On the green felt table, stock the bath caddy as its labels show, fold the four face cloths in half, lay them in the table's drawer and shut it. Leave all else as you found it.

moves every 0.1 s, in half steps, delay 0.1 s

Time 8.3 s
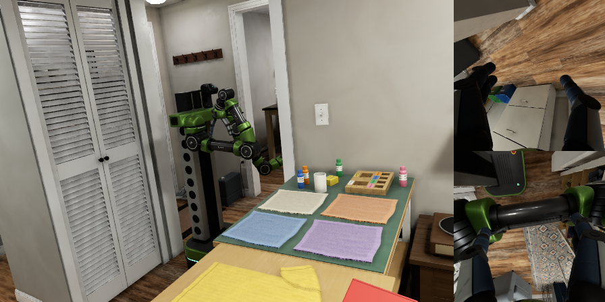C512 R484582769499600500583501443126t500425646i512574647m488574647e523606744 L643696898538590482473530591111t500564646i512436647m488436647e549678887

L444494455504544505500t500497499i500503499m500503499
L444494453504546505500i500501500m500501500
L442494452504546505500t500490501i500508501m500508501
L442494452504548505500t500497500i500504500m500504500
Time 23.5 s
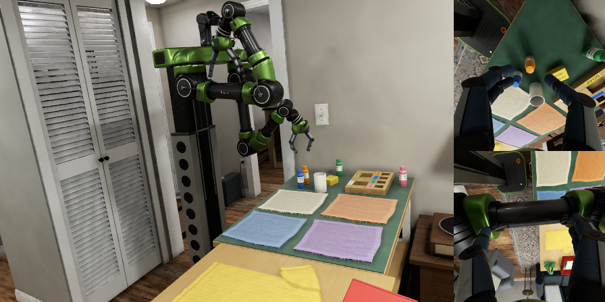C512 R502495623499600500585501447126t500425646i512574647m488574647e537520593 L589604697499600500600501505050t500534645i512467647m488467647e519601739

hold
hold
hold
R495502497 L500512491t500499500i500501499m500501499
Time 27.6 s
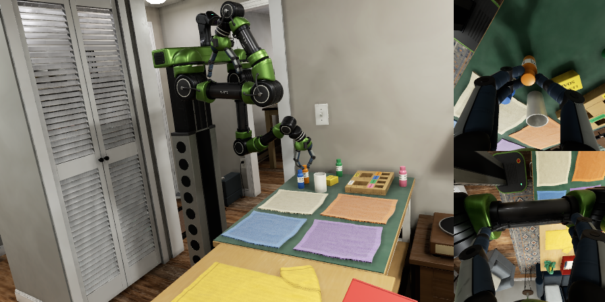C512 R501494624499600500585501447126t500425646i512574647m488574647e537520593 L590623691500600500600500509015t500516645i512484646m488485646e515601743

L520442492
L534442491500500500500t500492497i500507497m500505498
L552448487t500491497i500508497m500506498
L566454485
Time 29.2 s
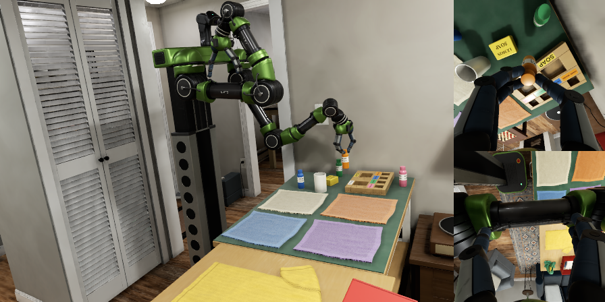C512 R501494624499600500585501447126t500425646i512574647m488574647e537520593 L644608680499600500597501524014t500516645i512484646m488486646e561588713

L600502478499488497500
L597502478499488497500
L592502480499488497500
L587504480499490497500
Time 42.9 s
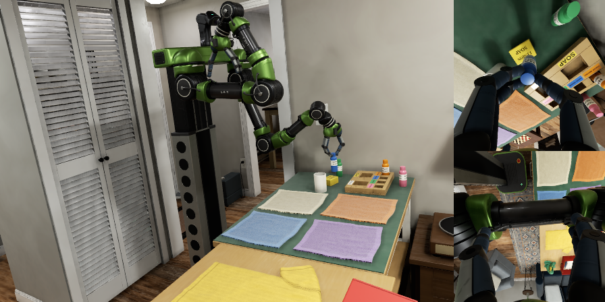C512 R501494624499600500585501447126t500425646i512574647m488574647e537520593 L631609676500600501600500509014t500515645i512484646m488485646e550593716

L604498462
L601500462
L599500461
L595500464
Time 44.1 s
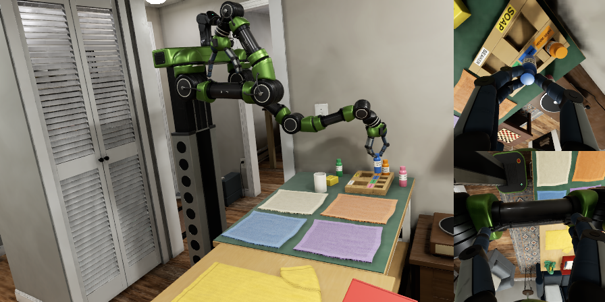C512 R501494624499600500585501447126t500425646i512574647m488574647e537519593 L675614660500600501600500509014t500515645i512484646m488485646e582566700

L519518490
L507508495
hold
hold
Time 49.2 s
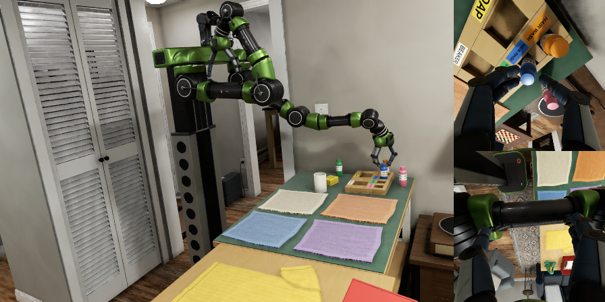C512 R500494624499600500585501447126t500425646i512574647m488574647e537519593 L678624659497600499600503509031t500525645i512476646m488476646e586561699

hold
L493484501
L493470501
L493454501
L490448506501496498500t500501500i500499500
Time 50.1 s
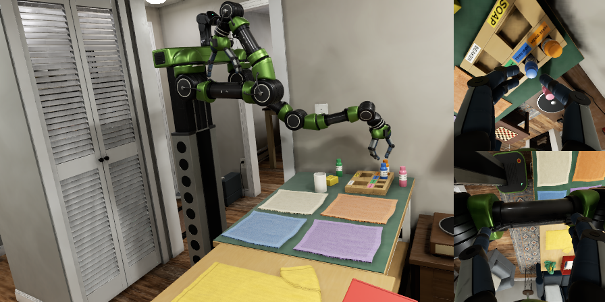C512 R500494624499600500585501447126t500425646i512574647m488574647e537519593 L674613663499600499599501514033t500525645i512476646m488476646e580569702

L434488565501484498500
L433494569502486501500t500501500i500499500
L431500572502488501500
L430502574502488501500
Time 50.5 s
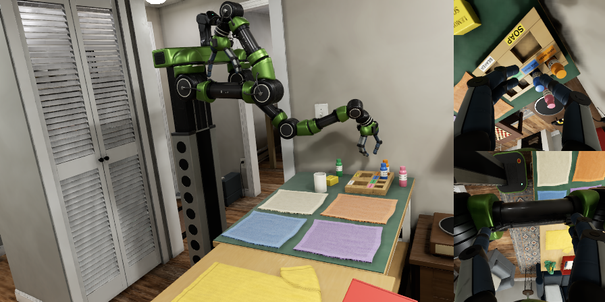C512 R500494624499600500585501447126t500425646i512574647m488574647e537519593 L664611674500600500597500523034t500526645i512475646m488475646e571580709

L430504574502488501500
L429504576500488500500m500499500
L432504575500488500500
L433506576502488501500
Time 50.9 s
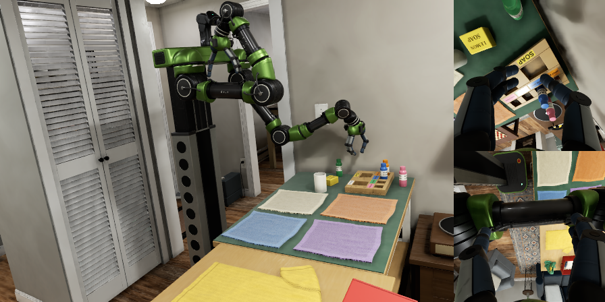C512 R500494624499600500585501447126t500425646i512574647m488574647e537519593 L651612688501600499595499530035t500526645i512475647m488475646e561589717

L437508573502490501500
L441514571502492501500
L449524564502494501500
L458536555
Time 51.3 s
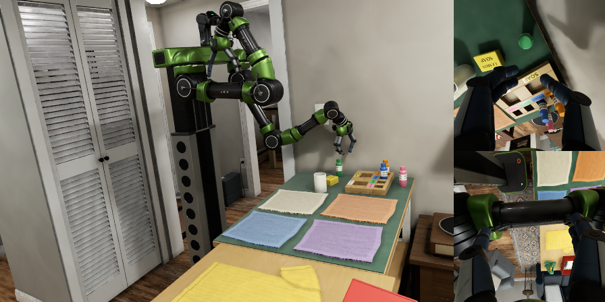C512 R500494624499600500585501447126t500425646i512574647m488574647e537519593 L643613699501600500594499535035t500526645i512475647m488474646e552594724

L471546539
L483554525
L492552511500500500500
L495548504
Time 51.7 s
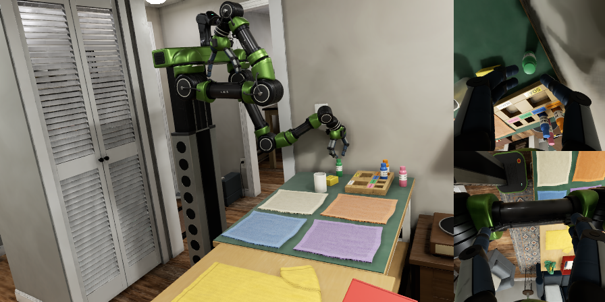C512 R500494624499600500585501447126t500425646i512574647m488574647e537519593 L638621705500600500593500536035t500526645i512475647m488474646e545597728

L497532501
hold
hold
hold
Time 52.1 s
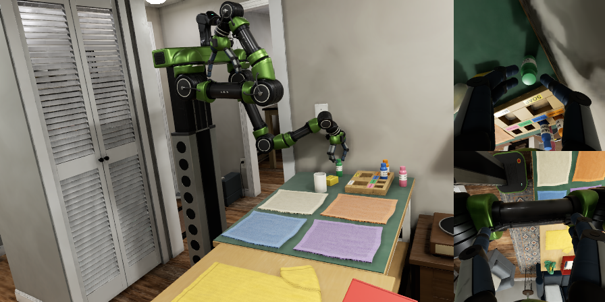C512 R500494624499600500585501447126t500425646i512574647m488574647e537519593 L638626706500600500593500536035t500526645i512475647m488474646e544597728

L496500498
hold
hold
hold
L497500496
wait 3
Lt500497500i500504500m500503500
Lt500489500i500512500m500511500
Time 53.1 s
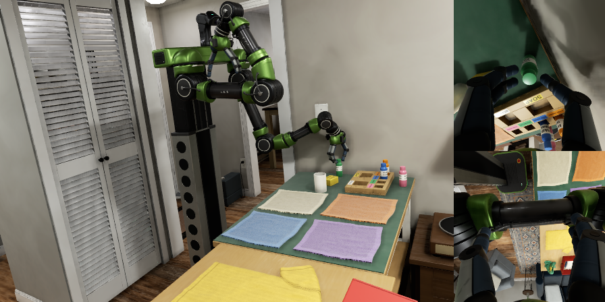C512 R500494624499600500585501447126t500425646i512574647m488574647e537519593 L638626706500600500593500536032t500525645i512476647m488476646e544597728

Lt500489500i500512500m500511500
Lt500493500i500504500m500507500
Lt500497499i500502499m500502499
Lt500495498i500505498m500503499
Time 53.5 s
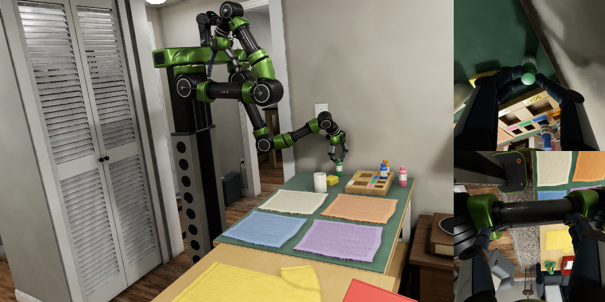C512 R500494624499600500585501447126t500425646i512574647m488574647e537519593 L638626706500600500593500536016t500517645i512483647m488484646e544597728

Lt500491496i500509496m500506497
Li500509497
Lt500493498m500505499
Lt500495499i500507498m500503500
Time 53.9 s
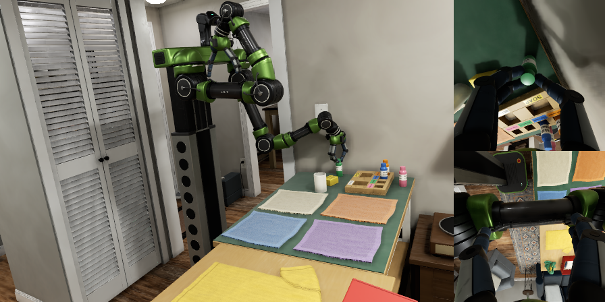C512 R500494624499600500585501447126t500425646i512574647m488574647e537519593 L638626706500600500593500536014t500516645i512484646m488485646e544597728

L498500499
hold
Lm500503499
hold
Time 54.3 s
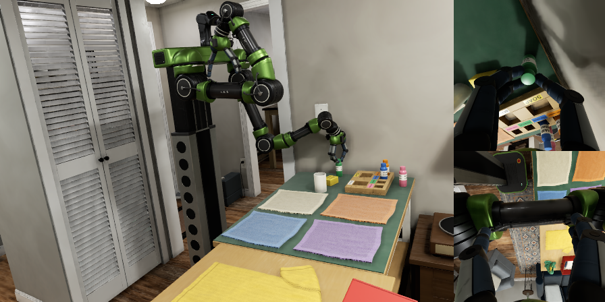C512 R500494624499600500585501447126t500425646i512574647m488574647e537519593 L639626706500600500593500536015t500516645i512484646m488486646e544597728

hold
L496486498
L496472495
L497456489
L497448480499502502500
L499448463499504502500
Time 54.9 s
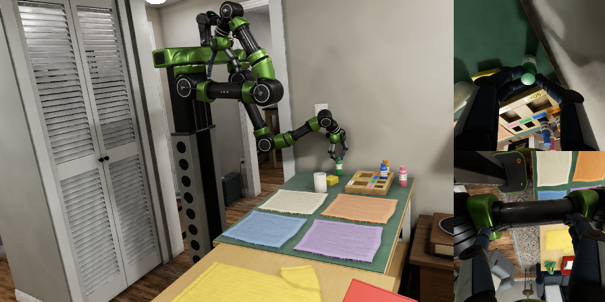C512 R500494624499600500585501447126t500425646i512574647m488574647e537519593 L638621705500600500593500536015t500516645i512484646m488486646e546597727

L500452448499508502500t500493497i500508498m500504498
L504460432500510500500t500491497m500505498
L508466421500510500500t500491496i500509497
L512474412500510500500i500510497m500506498
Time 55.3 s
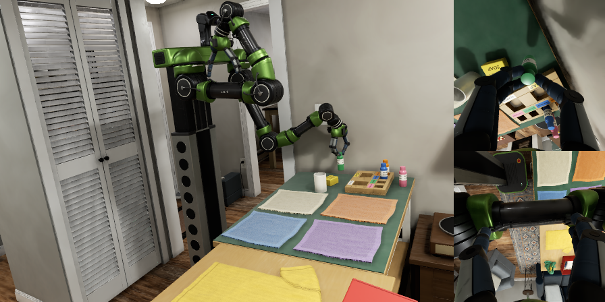C512 R500494624499600500585501447126t500425646i512574647m488574647e537519593 L639614696500600500595500532014t500516645i512484647m488486646e552594722

L517482407500510500500t500491497
L522488406500512500500
L528494404498514499500t500493498i500509497m500505499
L534498405498514499500t500494498i500508497m500504499
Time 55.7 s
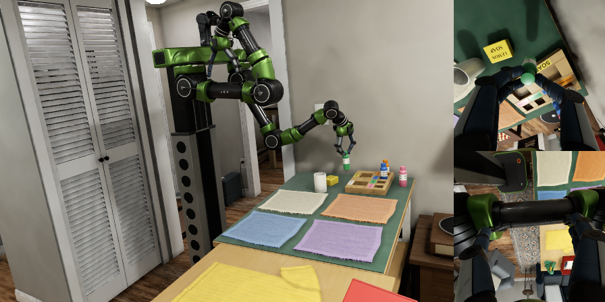C512 R500494624499600500585501447126t500425646i512574647m488574647e537519593 L643610681499600500597501526014t500516645i512484647m488486646e558589714

L538498405498514499500t500493497i500509497
L542498407500514500500t500491497i500510497m500506498
L544498412500514500500
L547500419498514499500
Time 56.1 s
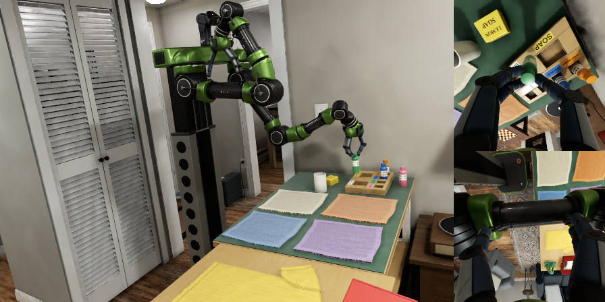C512 R500494624499600500585501447126t500425646i512574647m488574647e537519593 L651610663499600500599501517014t500516645i512484647m488486646e565582705

L551502428499514497500i500510496
L556506437499512497500
L556510445
L553518455
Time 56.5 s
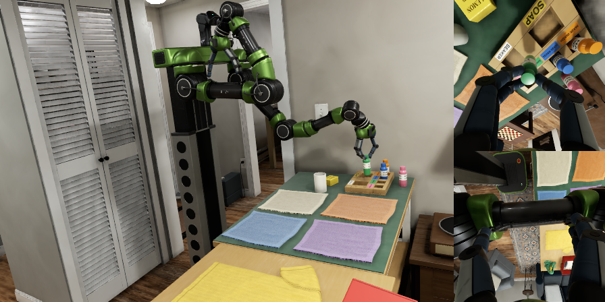C512 R500494624499600500585501447126t500425646i512574647m488574647e538519593 L660611652499600500600501510014t500516645i512484647m488486646e573573698

L546524463
L538526470
L528524476
L516514486
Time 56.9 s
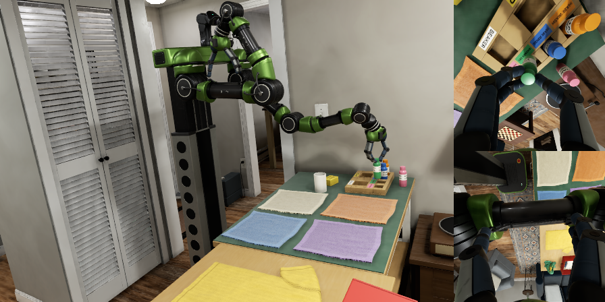C512 R500494624499600500585501447126t500425646i512574647m488574647e538519593 L668616647499600500600501509014t500516645i512484647m488486646e579564694

L506506492
Lt500494498i500507497m500503498
hold
Lm500503499
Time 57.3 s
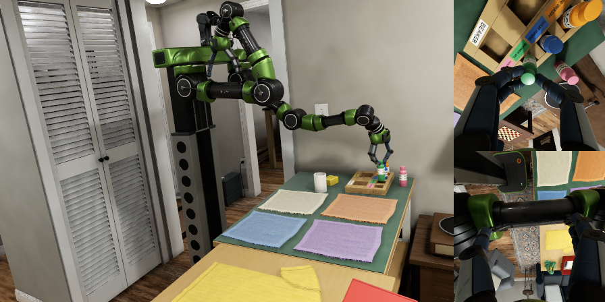C512 R500494624499600500585501447126t500425646i512574647m488574647e538519593 L669616646500600500600500510014t500516645i512484647m488486646e580563693

hold
L498502499499500502500
L500504500500500504500
L502506501
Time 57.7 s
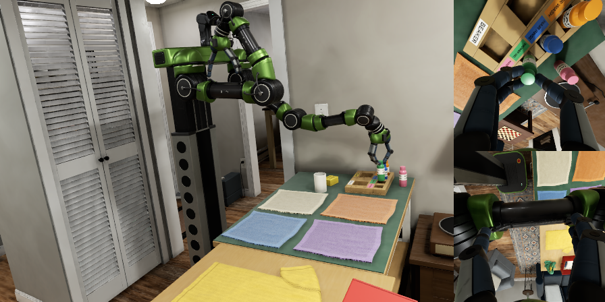C512 R500494624499600500585501447126t500425646i512574647m488574647e538519593 L669617646499600499600501510014t500516645i512484647m488486646e581562693

L499510502
L497514501
L497514501
L497514501
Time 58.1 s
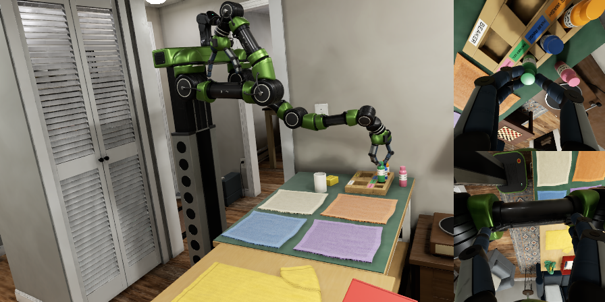C512 R500494624499600500585501447126t500425646i512574647m488574647e538519593 L670618646498600500600502509014t500516645i512484647m488486646e581561693

L496514500
L496514500
L496514498
L496514498
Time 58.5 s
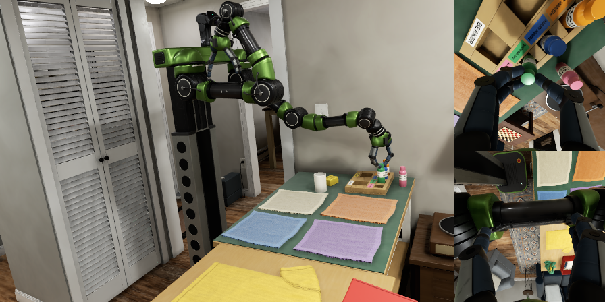C512 R500494624499600500585501447126t500425646i512574647m488574647e538519593 L670621646498600500600502510014t500516645i512484647m488486646e581561693

L496514498
L496512500
L497510501
L497508501
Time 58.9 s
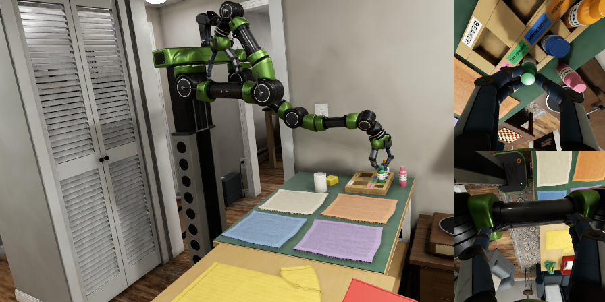C512 R500494624499600500585501447126t500425646i512574647m488574647e538519593 L670623646498600500600502510014t500516645i512484647m488486646e581561693

hold
L496504500
hold
hold
Lt500496499i500505499m500503499
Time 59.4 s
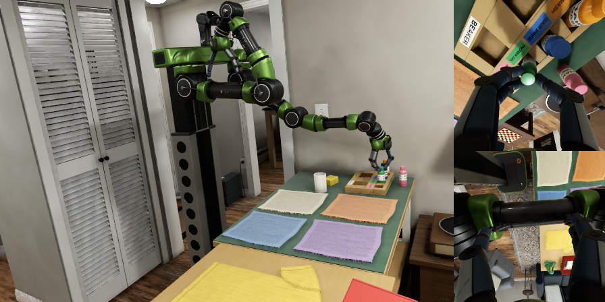C512 R500494624499600500585501447126t500425646i512574647m488574647e538519593 L670624646498600500600502510015t500517645i512483647m488485646e582561693

Lt500499500i500501500m500501500
Lt500501500i500499500m500499500
Lt500502500i500498500m500497500
Lt500503500i500496500m500496500
Lt500505500i500494500m500494500
Lt500506500m500494500
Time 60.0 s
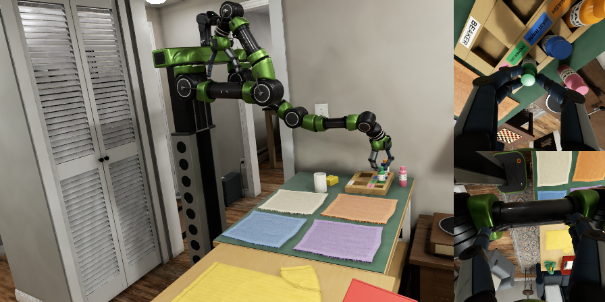C512 R500494624499600500585501447126t500425646i512574647m488574647e538519593 L670625646498600500600502510024t500521645i512479647m488481646e582561693

Lt500505500m500495501
Li500498500
hold
Lm500499500
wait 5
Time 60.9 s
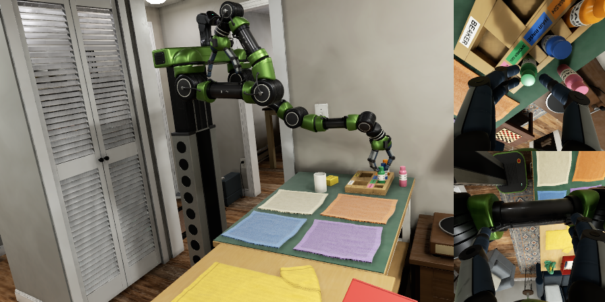C512 R500494624499600500585501447126t500425646i512574647m488574647e538519593 L670624646498600500600502510032t500525645i512476647m488476647e581561693

hold
L496488500
L495476502
L496462500
L495456502t500504500i500496500m500496500
L482456504t500506500i500494500m500494500
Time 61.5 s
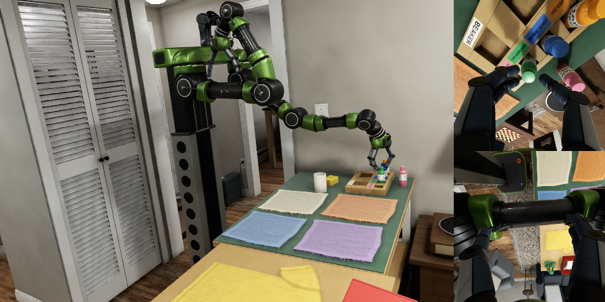C512 R500494624499600500585501447126t500425646i512574647m488574647e538519593 L669620646498600500600502510032t500525645i512476647m488476647e581561693

L465460507t500504500i500497500m500496500
L447470511501502498500t500507500i500493500m500493500
L435476511t500504500i500496500m500496500
L425484515t500509500i500491500m500491500
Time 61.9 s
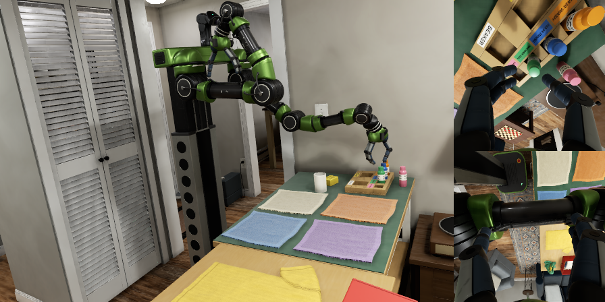C512 R500494624499600500585501447126t500425646i512574647m488574647e538519593 L663613648499600500600501509047t500533645i512469647m488469647e575569695

L420488515501500498500t500503500i500496500m500496500
L417494517t500507500i500493500m500493500
L413498515t500503500i500496500m500496500
L411502515t500506500i500494500m500494500
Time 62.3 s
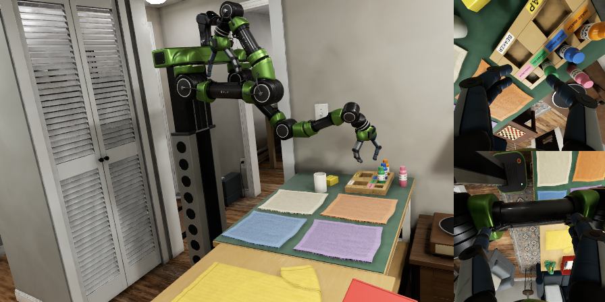C512 R500494624499600500584501447126t500425646i512574647m488574647e538519593 L649612650500600500600500509060t500539645i512462647m488462647e566579700

L410504516
L410504516t500505500i500495500m500495500
L410504516
L411504515t500504500i500496500m500496500
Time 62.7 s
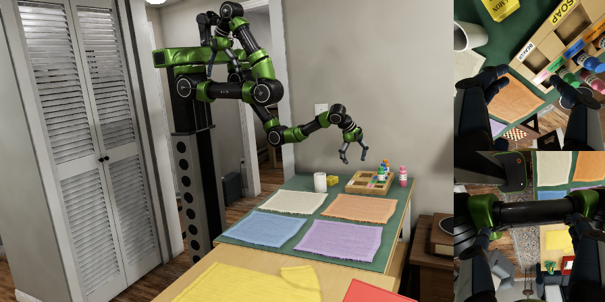C512 R500494624499600500585501447126t500425646i512574647m488574647e538519593 L635612653500600500600500509070t500544645i512457647m488457647e556587704

L411506515t500504500i500496500m500496500
L414506514
L417506513t500504500i500496500m500496500
L418508514
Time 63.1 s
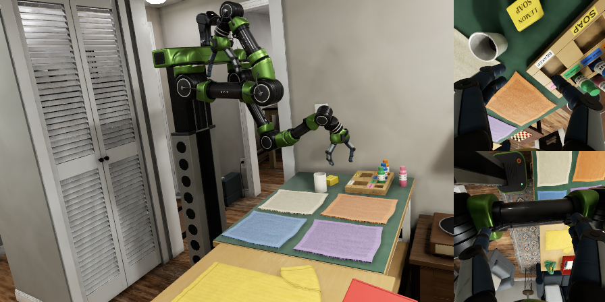C512 R500494624499600500585501447126t500425646i512574647m488574647e538519593 L621613656500600500600500509078t500548645i512453647m488453647e547592709

L423508514t500503500i500497500m500497500
L428512512
L435516511
L445524510
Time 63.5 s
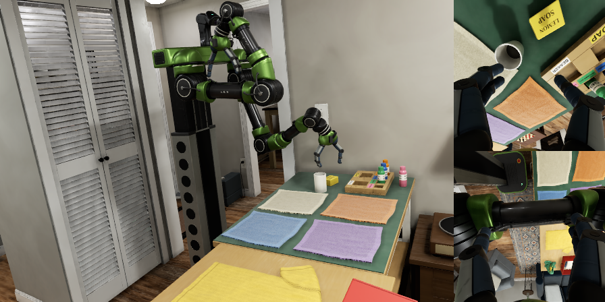C512 R500494624499600500585501447126t500425646i512574647m488574647e538519593 L610614658500600500600500509083t500551645i512451647m488451647e539596714

L454530510
L462530507
L468528506
hold
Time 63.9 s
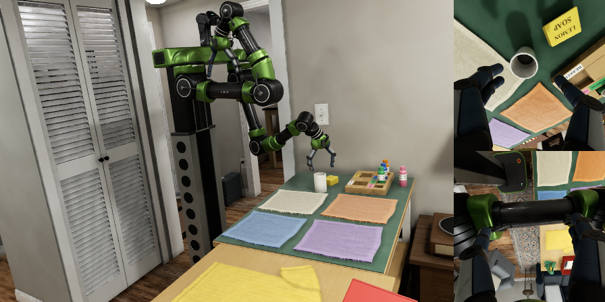C512 R500494624499600500585501447126t500425646i512574647m488574647e538519593 L602619660500600500600500509084t500551645i512450647m488450647e535598718

L488510501
hold
hold
hold
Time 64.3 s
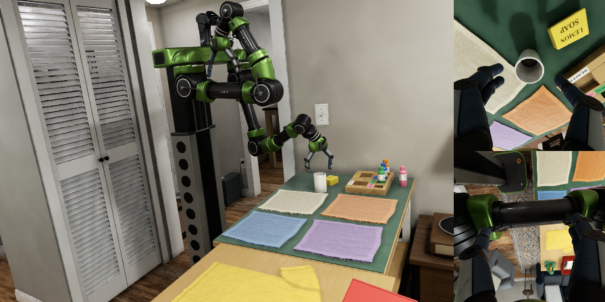C512 R500494624499600500585501447126t500425646i512574647m488574647e538519593 L601620660499600500600501509084t500551645i512450647m488450647e534598719

hold
hold
L498502499
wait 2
L497514496t500498500i500501500m500501500
L497526496t500494500i500503500m500504500
L496540498t500499500i500499500m500500499
L496546498t500496500i500503500m500503500
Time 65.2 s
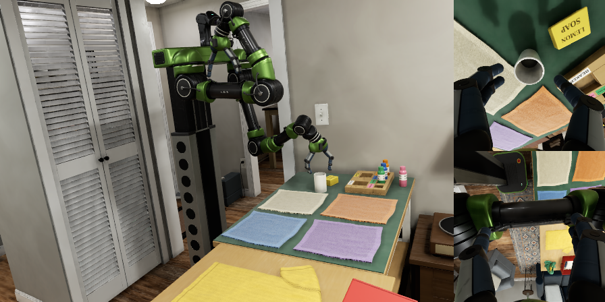C512 R500494624499600500585501447126t500425646i512574647m488574647e538519593 L601624659499600500600501509079t500548646i512452647m488453647e533598720

L496546498m500503500
L496540498i500504500m500504500
L498526499t500497500i500501500m500502500
L498514499t500493500i500504500m500505500
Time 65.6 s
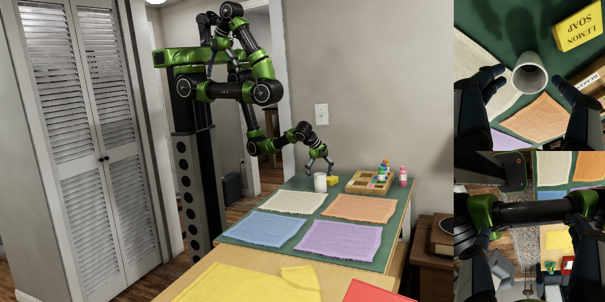C512 R500494624499600500585501447126t500425646i512574647m488574647e538519593 L601630659499600500600501509074t500545645i512454647m488455647e532599721

Lt500501500i500502500m500501500
Lt500502500
hold
hold
Lt500491500i500508500m500509500
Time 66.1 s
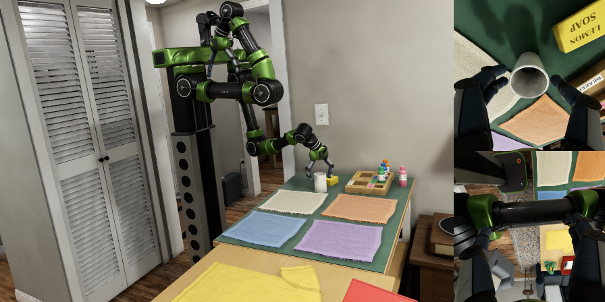C512 R500494624499600500585501447126t500425646i512574647m488574647e538519593 L601631659499600500600501509071t500545646i512456647m488457647e532599722

L496500498501500498500t500488500i500511500m500512500
Lt500489500i500512500
Lt500497500i500503500m500503500
Lt500494499i500504499m500504499
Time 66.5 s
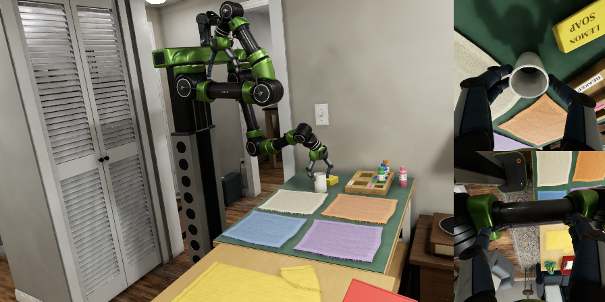C512 R500494624499600500585501447126t500425646i512574647m488574647e538519593 L601631659500600500600500509052t500535646i512466647m488466647e532599722

Lt500490497i500506498m500508498
Lt500489497i500507498
Lt500489498i500509499m500510499
Li500509499
hold
Lm500510498
hold
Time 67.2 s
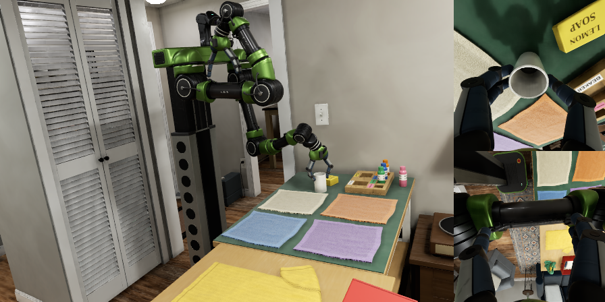C512 R500494624499600500585501447126t500425646i512574647m488574647e538519593 L601631659500600500600500509049t500533645i512467647m488467647e532599722

L498500499
L498488499
L498476499
L501460498498498499500
L506452497
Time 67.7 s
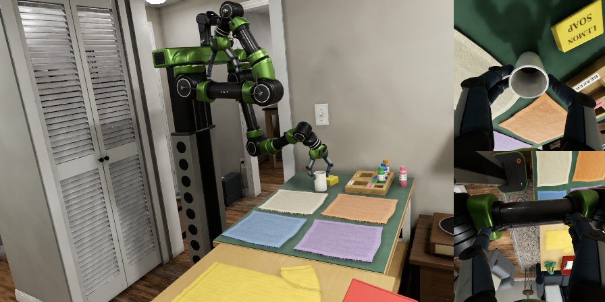C512 R500494624499600500585501447126t500425646i512574647m488574647e538519593 L601627659500600500600500510049t500533645i512467647m488467647e532599721

L522450493500494500500
L537454490500492500500
L554462488500490500500
L565470484500490500500
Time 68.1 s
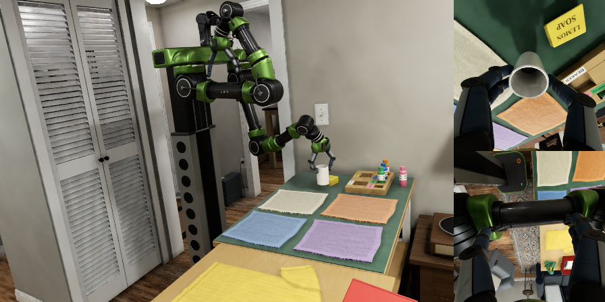C512 R500494624499600500585501447126t500425646i512574647m488574647e538519593 L608619658500600499599500514049t500533645i512468647m488467647e537597716

L573478482500488500500
L577486482500488500500
L579494483501488498500
L581500484501488498500
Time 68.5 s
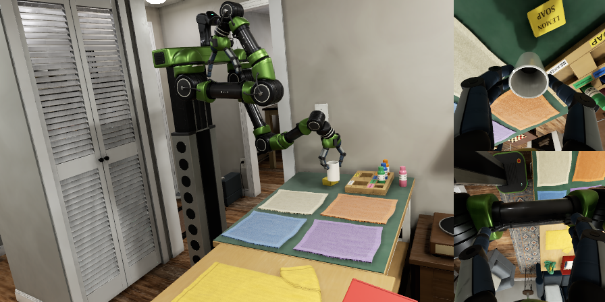C512 R500494624499600500585501447126t500425646i512574647m488574647e538519593 L620617655500600500598500520049t500533645i512468647m488467647e546592709

L579502483501488498500
L578504484500486500500
L574506484498488499500
L569508484498490499500
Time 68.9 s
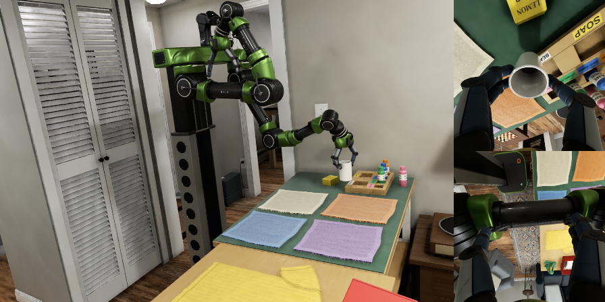C512 R500494624499600500585501447126t500425646i512574647m488574647e538519593 L633618653499600500596500527049t500533645i512468647m488467647e555586703

L562510485499494497500
L555512486
L544514489501498498500
L534514491
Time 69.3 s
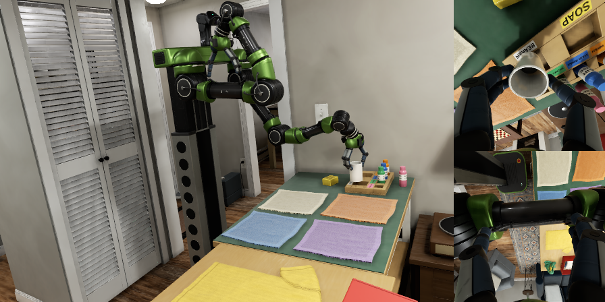C512 R500494624499600500585501447126t500425646i512574647m488574647e538519593 L644620651500600500595500530049t500533645i512468647m488467647e562581700

L522510493
hold
hold
hold
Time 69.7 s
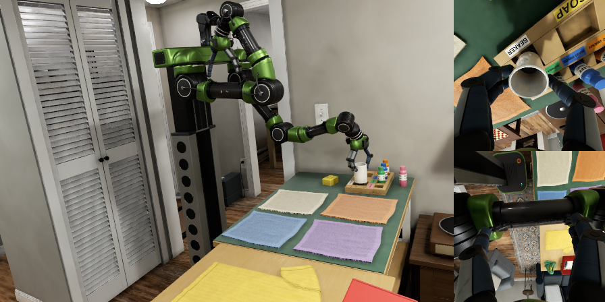C512 R500494624499600500585501447126t500425646i512574647m488574647e538519593 L647622650500600500595500530049t500533645i512468647m488467647e564580699

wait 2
L496502498499500502500
L496506498498500504500
L498510499
L498514499
